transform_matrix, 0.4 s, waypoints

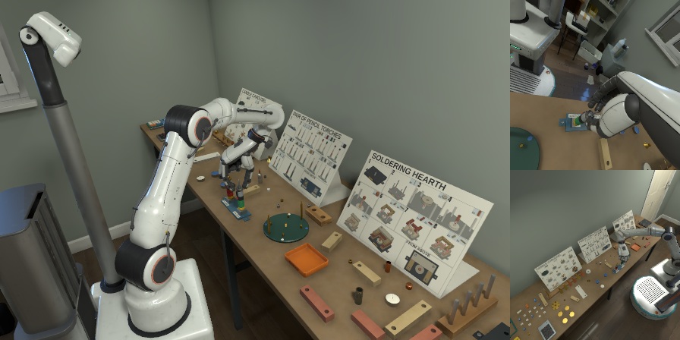R 405 412 136, 1 1 -100, -96 26 0, 25, tips 21 44 176, 34 90 178, 9 90 178, -14 57 94, -30 55 84. Base. Camera 153 -734 827, 24 85 -48, 95 -30 -7
matrix: -0.262 -0.965 0.006 0.405 -0.965 0.262 0.013 0.412 -0.014 -0.002 -1.000 0.136; gripper: 0.025; thumb: 0.021 0.044 0.176; index: 0.034 0.090 0.178; middle: 0.009 0.090 0.178; ring: -0.014 0.057 0.094; little: -0.030 0.055 0.084
base: 0.000 0.000 0.000

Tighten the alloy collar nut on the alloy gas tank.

matrix: -0.266 -0.964 0.003 0.405 -0.964 0.266 0.005 0.412 -0.005 -0.002 -1.000 0.136; gripper: 0.018; thumb: 0.021 0.047 0.176; index: 0.034 0.085 0.178; middle: 0.009 0.085 0.178; ring: -0.014 0.057 0.093
base: 0.000 -0.001 0.000
